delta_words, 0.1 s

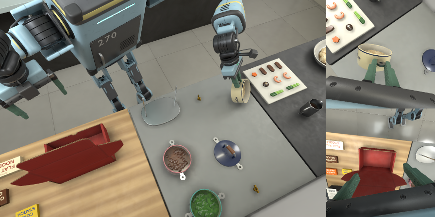R -347 477 283, 1 100 0, 74 0 67, 110. L 321 683 501, 47 85 -24, -46 0 -89, 20. Base. Camera 817, -1 88 48, 100 1 0

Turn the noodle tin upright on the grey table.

R right 0 L left 19 down 12 away 11 tipright 2 close 20
